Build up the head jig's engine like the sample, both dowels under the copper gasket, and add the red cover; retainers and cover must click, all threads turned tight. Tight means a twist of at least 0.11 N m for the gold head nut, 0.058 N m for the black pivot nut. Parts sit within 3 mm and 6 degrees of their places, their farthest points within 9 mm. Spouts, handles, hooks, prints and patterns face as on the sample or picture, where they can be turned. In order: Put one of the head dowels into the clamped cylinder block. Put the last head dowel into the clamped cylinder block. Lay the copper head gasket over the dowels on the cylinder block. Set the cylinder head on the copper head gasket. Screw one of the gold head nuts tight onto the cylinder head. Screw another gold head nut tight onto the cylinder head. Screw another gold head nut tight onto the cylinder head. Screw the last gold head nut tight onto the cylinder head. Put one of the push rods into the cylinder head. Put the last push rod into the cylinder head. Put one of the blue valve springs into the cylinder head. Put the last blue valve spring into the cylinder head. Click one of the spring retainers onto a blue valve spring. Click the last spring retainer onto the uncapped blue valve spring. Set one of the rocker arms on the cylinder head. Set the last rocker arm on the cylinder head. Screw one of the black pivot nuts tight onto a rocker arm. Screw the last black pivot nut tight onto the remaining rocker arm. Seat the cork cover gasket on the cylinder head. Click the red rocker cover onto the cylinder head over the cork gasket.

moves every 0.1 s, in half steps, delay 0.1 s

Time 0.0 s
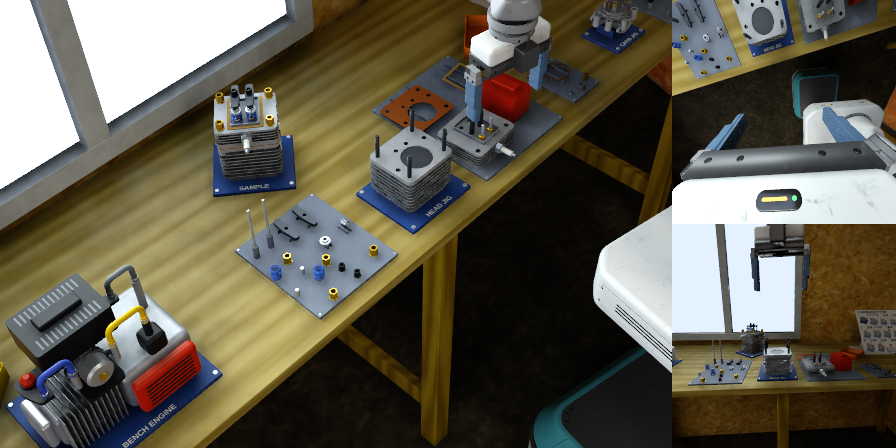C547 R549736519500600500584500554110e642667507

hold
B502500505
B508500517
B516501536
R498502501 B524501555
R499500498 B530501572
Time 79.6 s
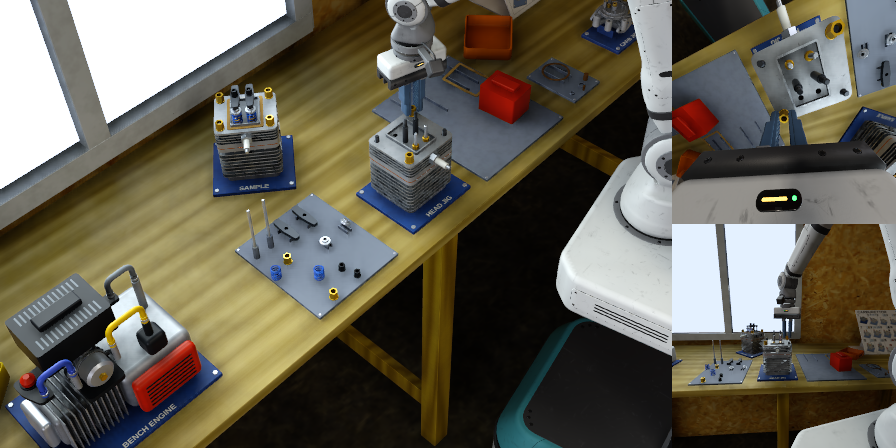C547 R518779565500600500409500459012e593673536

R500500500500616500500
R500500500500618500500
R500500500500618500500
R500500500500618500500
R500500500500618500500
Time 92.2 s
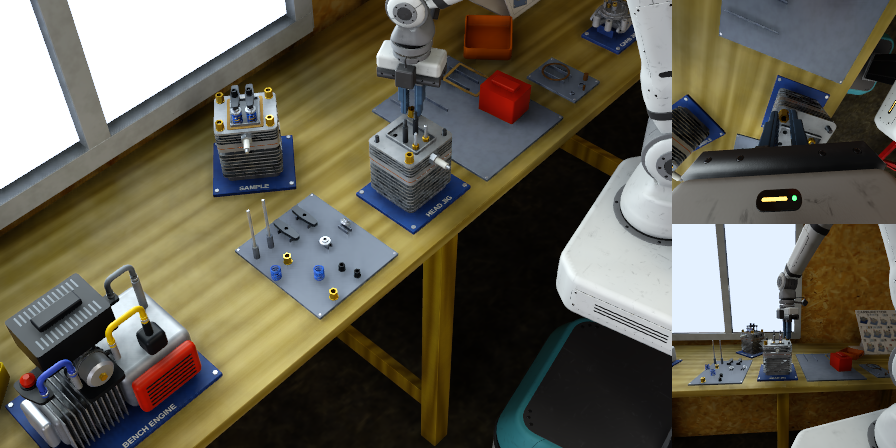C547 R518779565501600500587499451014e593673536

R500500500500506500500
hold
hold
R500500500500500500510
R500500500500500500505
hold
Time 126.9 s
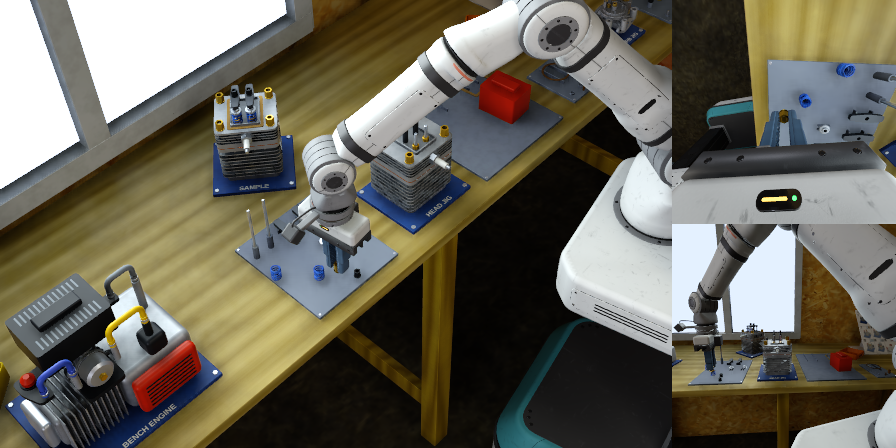C547 R484800501500600500414500551012e563688515

R531446586501412498500
R531446586502412499500
R531446584502412501500
R533446585500412500500
R533446585500410500500
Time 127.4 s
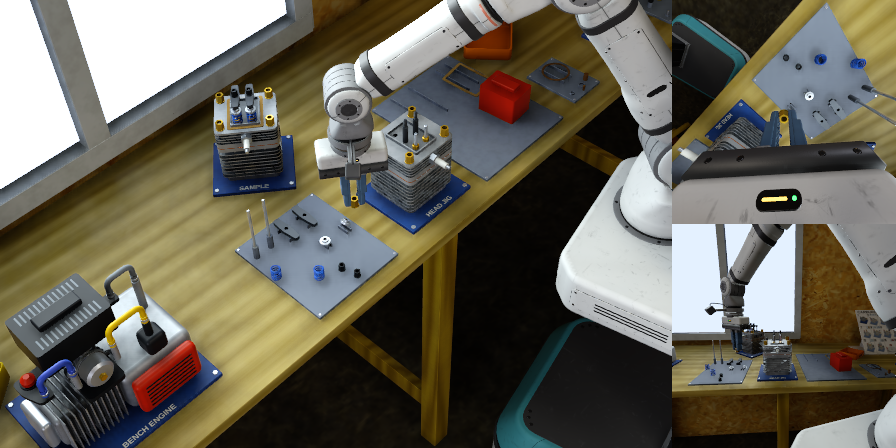C547 R492785524500600500404500472012e576680525

R531446584500410500500
R532450582502414501500
R527462577502424501500
R524478566501438498500
R515500540501464498500
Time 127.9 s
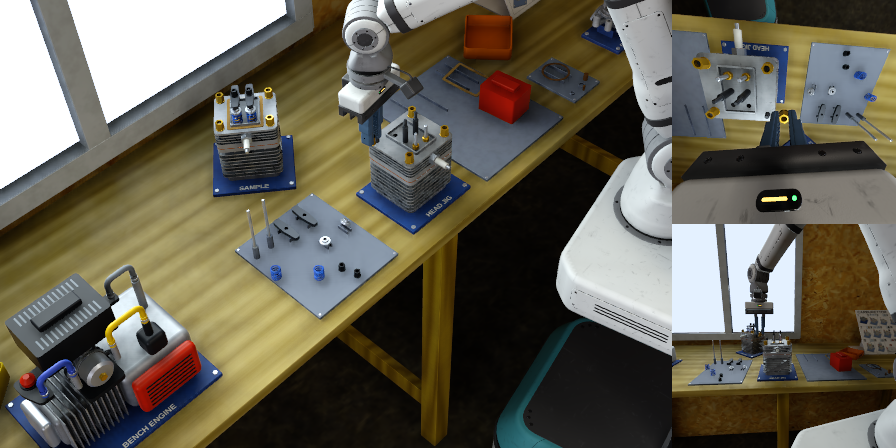C547 R500773546500600499449499414012e585675531

R506516516502486501500
R501514502502496501500
hold
R501500498
hold
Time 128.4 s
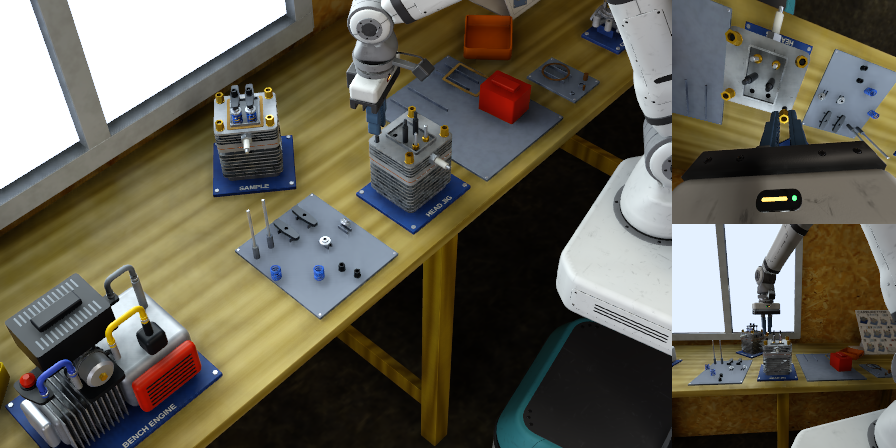C547 R502774550500600500460500409012e585676532

hold
R500500500
R500504500
R500508500
R500512500
R500514500
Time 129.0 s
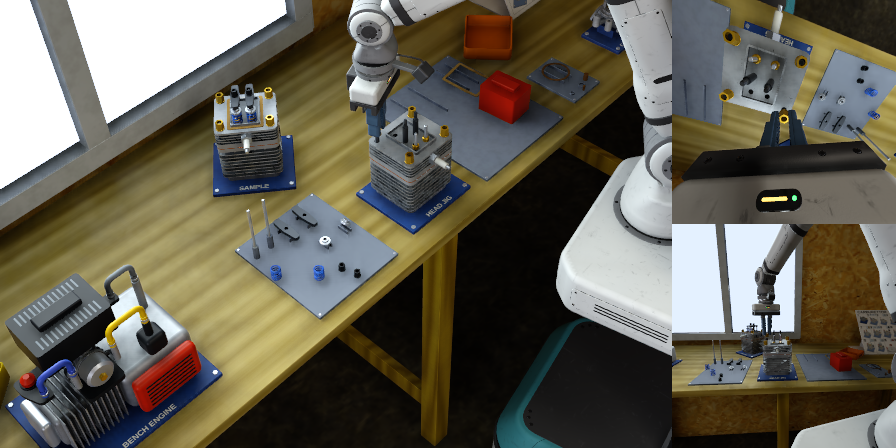C547 R502776550500600500460500409012e584676532

R500514500
R500512500
R500508500500526500500
R500504500500574500500
R500502500500608500500
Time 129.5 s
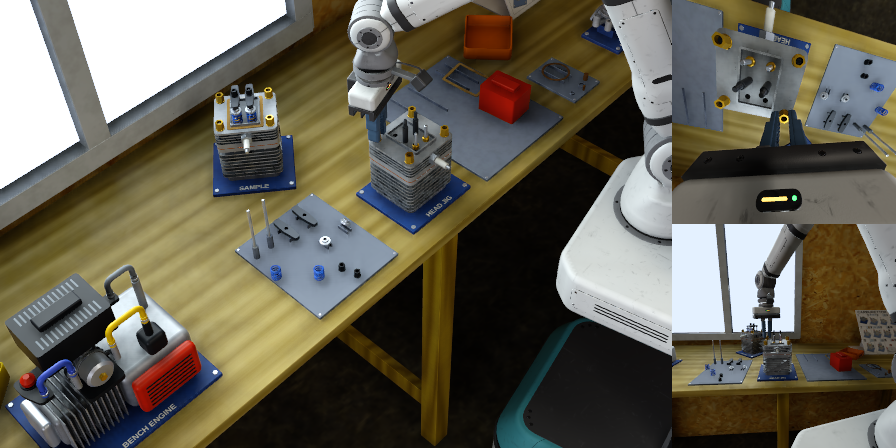C547 R502779550500600500439500421012e583676532

R500502500500618500500
R500502500500620500500
R500502500500620500500
R500502500500620500500
R500502500500620500500
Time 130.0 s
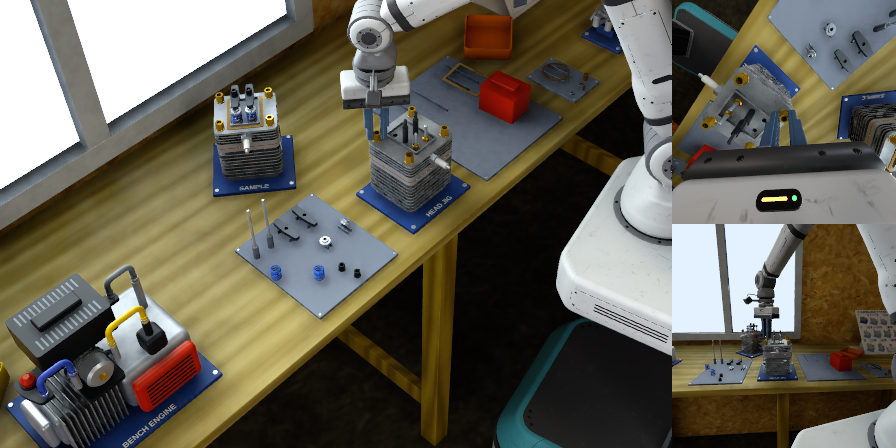C547 R502779550500600500402500518012e583676532

R500502500500622500500
R500502500500622500500
R500502500500620500500
R500502500500620500500
R500502500500620500500
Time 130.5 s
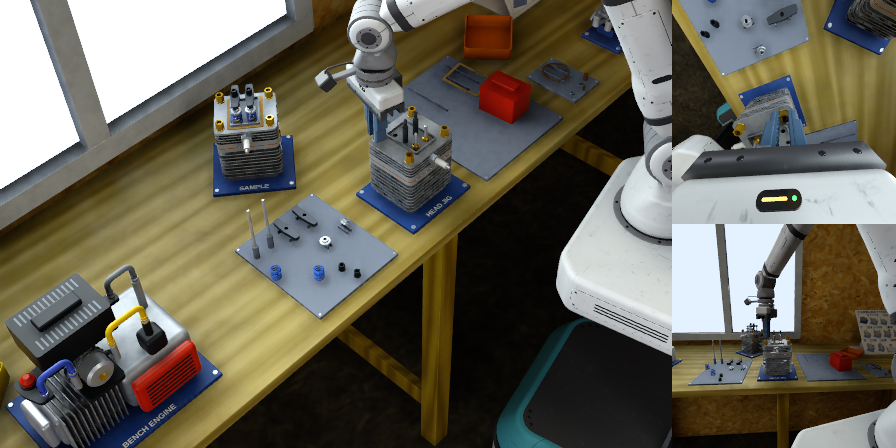C547 R502779550500600500473500596012e583676533

R500502500500620500500
R500502500500622500500
R500502500500622500500
R500502500500620500500
R500502500500620500500
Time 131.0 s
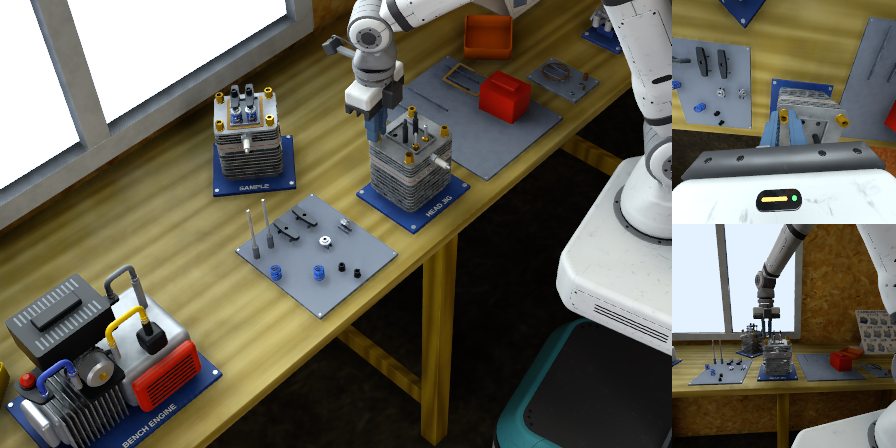C547 R502779550500600500574500567012e583677533

R500502500500620500500
R500502500500622500500
R500502500500622500500
R500502500500620500500
R500502500500620500500
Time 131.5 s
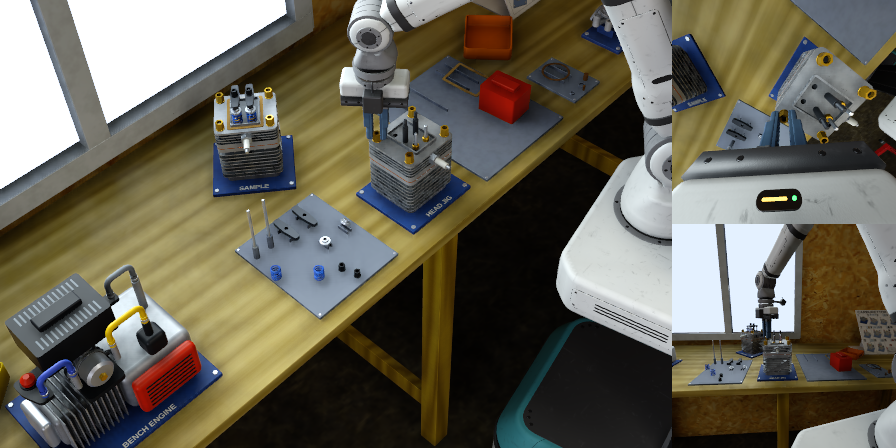C547 R502779550500600500593500464012e583677533

R500502500500620500500
R500502500500620500500
R500502500500622500500
R500502500500596500500
R500502500500548500500
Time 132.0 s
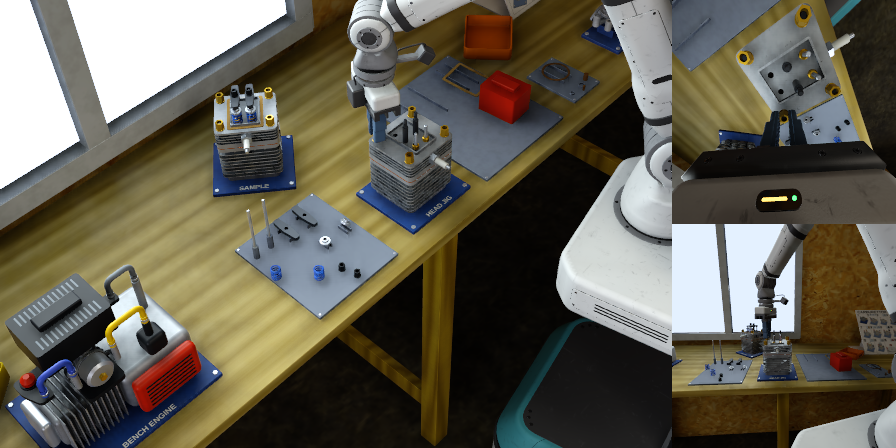C547 R502779550500600500516500401012e583676533

hold
hold
R500502500500500500510
R500502500500500500506
hold
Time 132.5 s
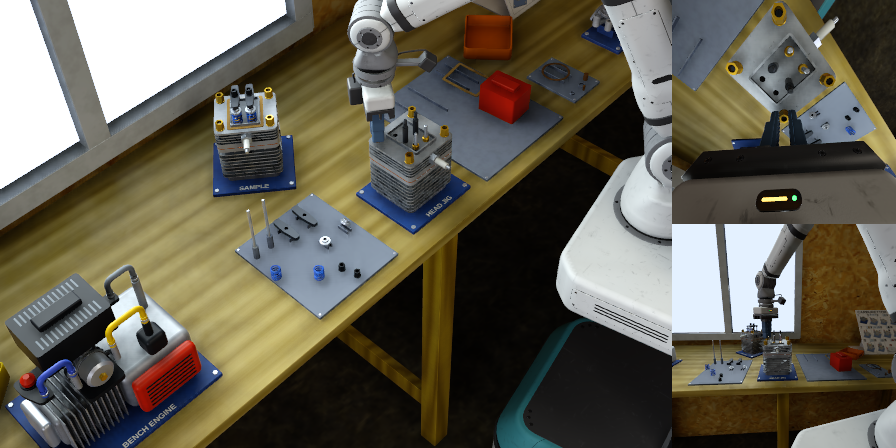C547 R502779550500600500510500401017e583676533

hold
R500498500500492500500
R500498500500450500500
R498500499500408500500
R500500500500388500500
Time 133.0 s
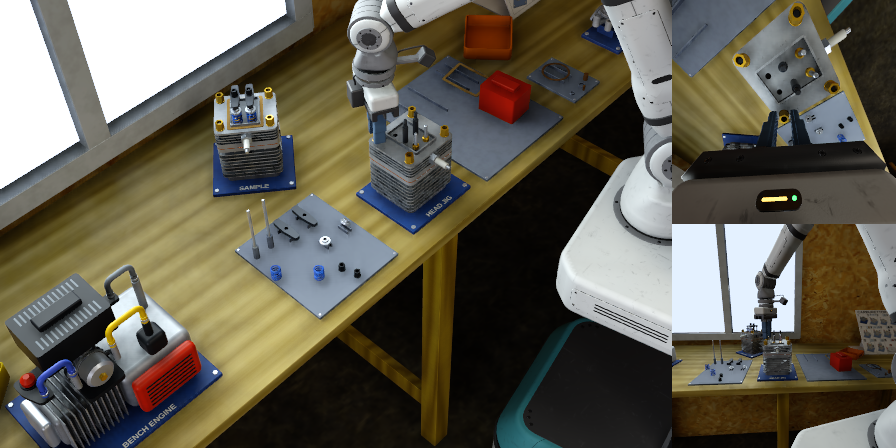C547 R502779550500600500544500410018e583677533

R500500500500382500500
R500498500500382500500
R500498500500382500500
R500500500500382500500
R500500500500382500500
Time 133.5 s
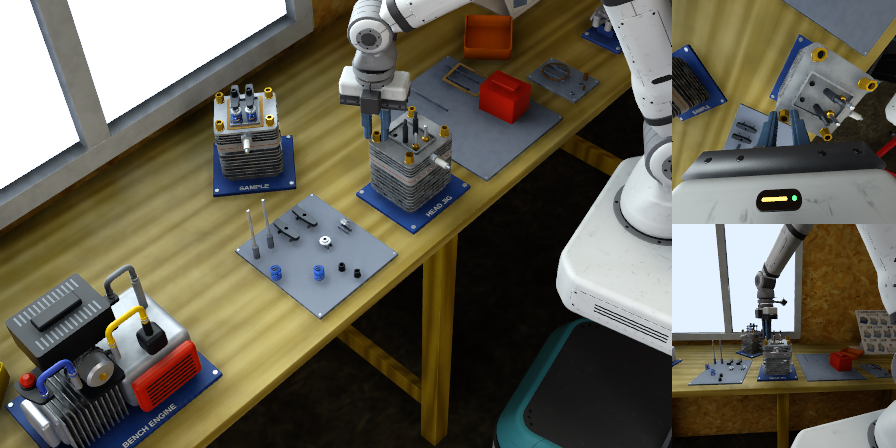C547 R502779550500600500600500497018e583677532

R500500500500382500500
R500500500500382500500
R500500500500382500500
R500500500500382500500
R500498500500382500500
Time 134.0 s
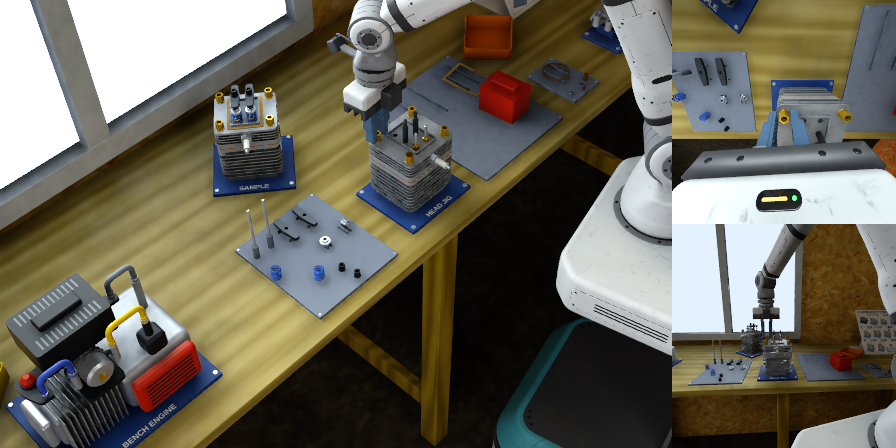C547 R501779550500600500548500588018e583676533

R500498500500384500500
R500500500500384500500
R500500500500382500500
R500500500500382500500
R502500501500382500500
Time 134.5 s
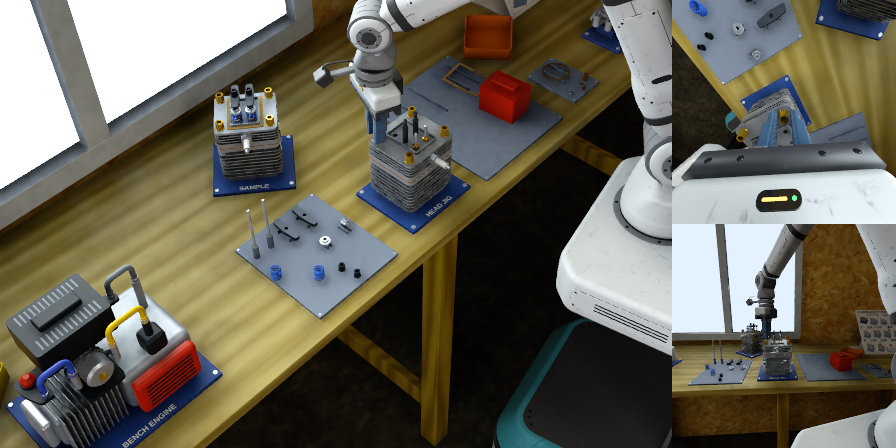C547 R501779550500600499445501584018e583677533

R502500501502382501500
R500498500502382501500
R501498498500382500500
R500500500500382500500
R500500500500382500500
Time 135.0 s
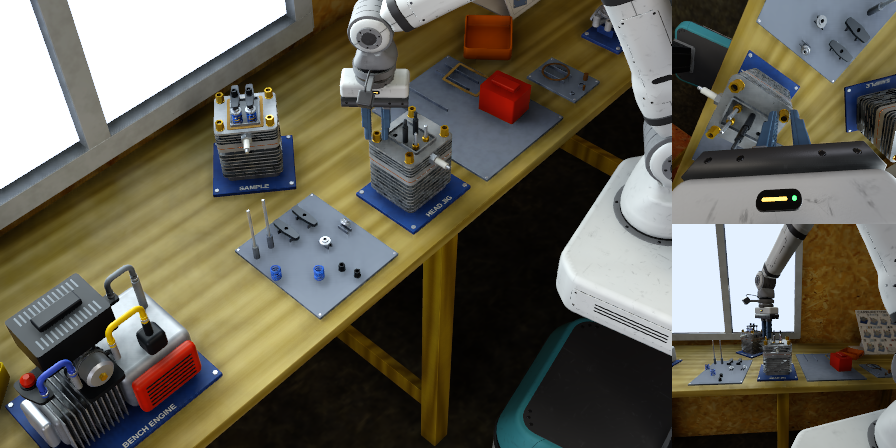C547 R502779550500600500401500490018e583676533

R500500500500390500489
R500500500500432500500
R500500500500474500500
hold
hold
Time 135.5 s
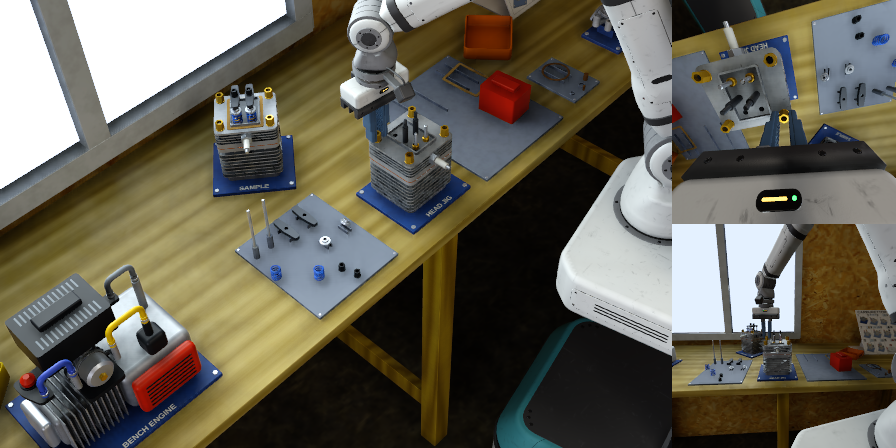C547 R502779550500600500420500441012e583677533

hold
R500498500500550500500
R500500500500598500500
R500500500500616500500
R500498500500618500500
R500498500500618500500
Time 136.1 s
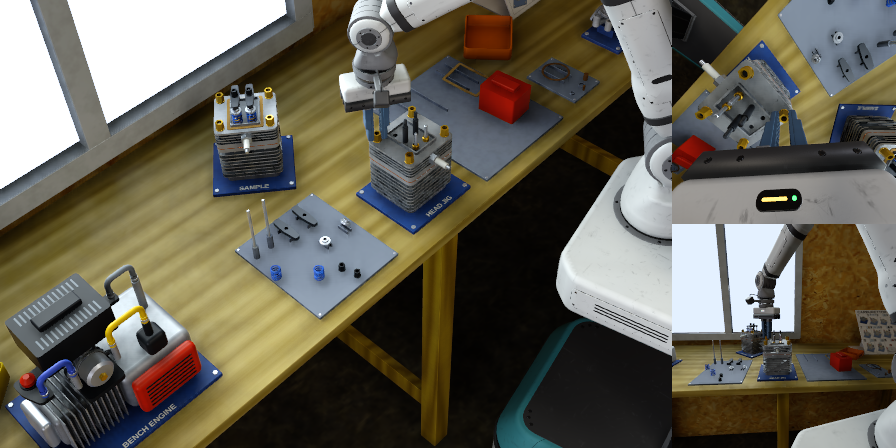C547 R502779550500600500400500504012e583677533

R500498500500618500500
R500498500500618500500
R500500500500618500500
R500500500500618500500
R500500500500618500500
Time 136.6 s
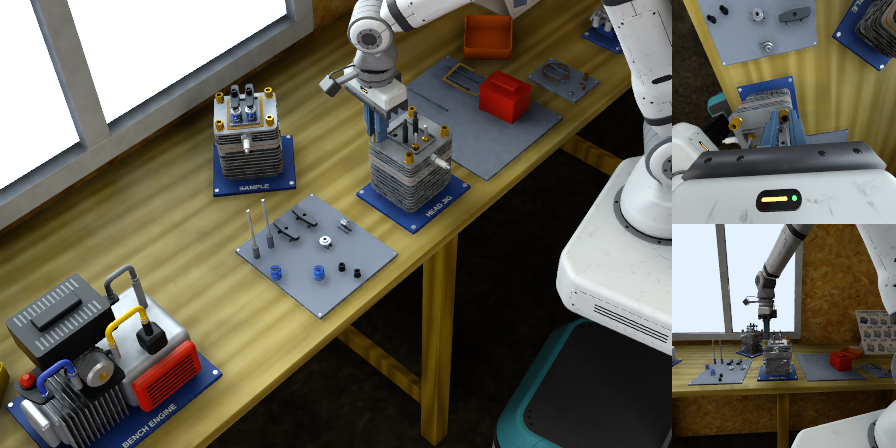C547 R502779550500600500458500591012e583676533

R500500500500618500500
R500500500500618500500
R500500500500618500500
R500500500500616500500
R500500500500616500500
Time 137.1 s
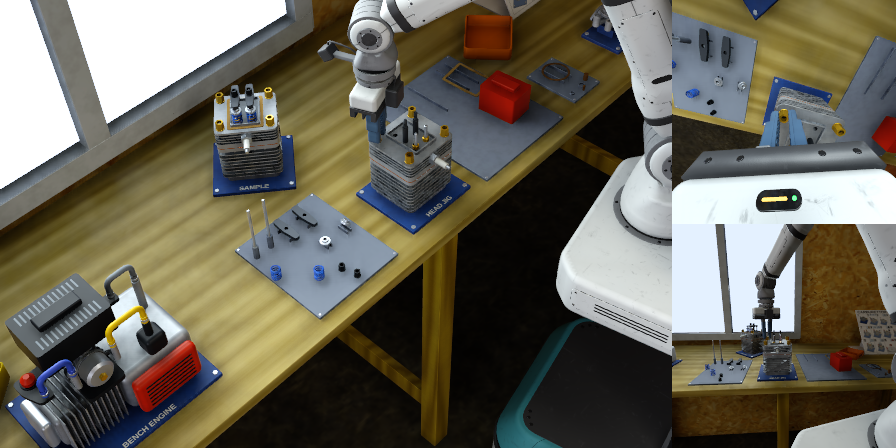C547 R502779550500600500561500579012e583677533

R500500500500618500500
R500500500500618500500
R500498500500618500500
R500498500500618500500
R500498500500618500500
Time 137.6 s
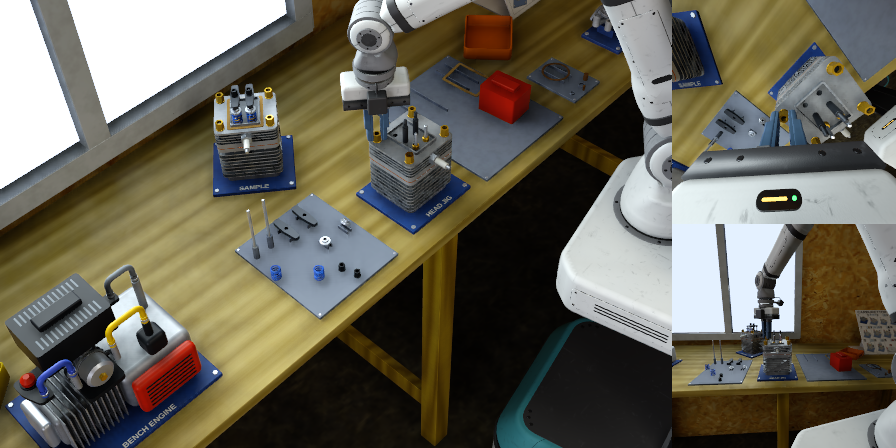C547 R502779550500600500599500483012e583677533

R500498500500618500500
R500498500500618500500
R500498500500618500500
R500498500500610500510
R500498500500570500506
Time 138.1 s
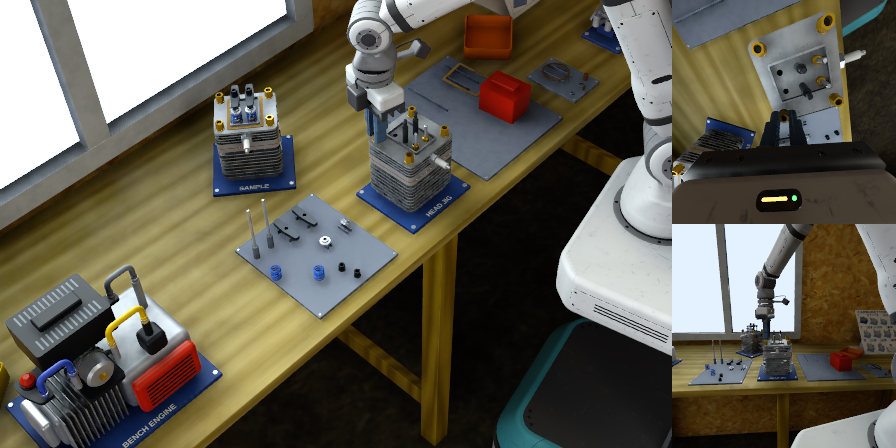C547 R502779550501600500531500405012e583677533

hold
R502500501500504500500
R500500500500492500500
R500500500500450500500
R500500500500408500500
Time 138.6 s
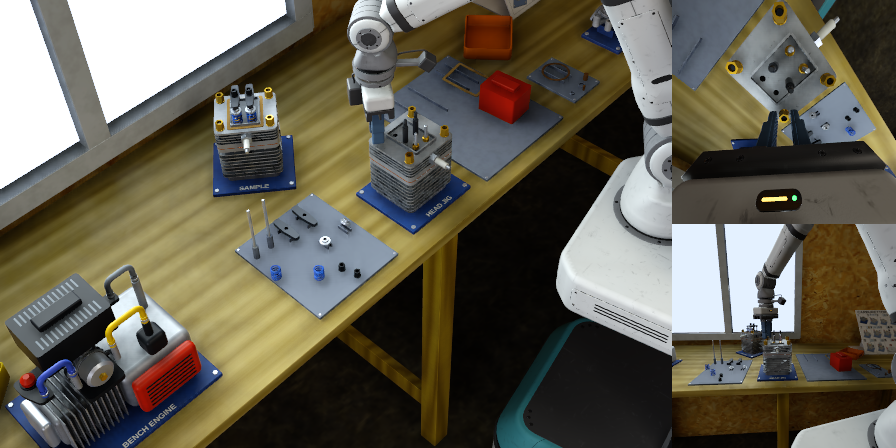C547 R502779550500600500517500401018e583677533

R500500500500388500500
R500500500500382500500
R500500500500382500500
R502500501500382500500
R502500501500382500500
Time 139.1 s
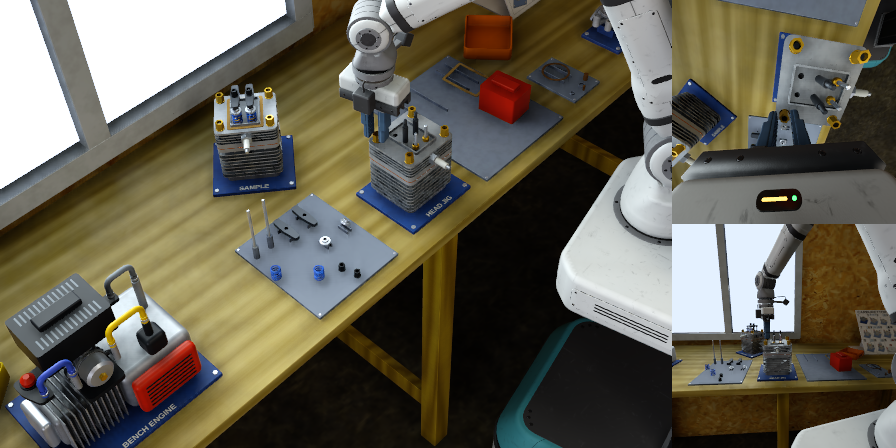C547 R501779550500600500594500465018e583677533

R500500500500382500500
R500500500500382500500
R500500500500382500500
R500498500500382500500
R500498500500382500500
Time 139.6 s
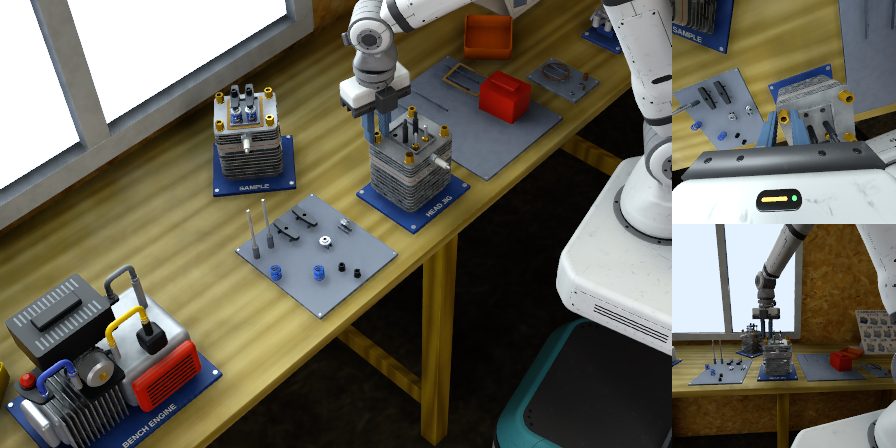C547 R502779550500600500574500567018e583677533

R500500500500382500500
R501500498500382500500
R501500498500384500500
R500500500500384500500
R500500500500382500500
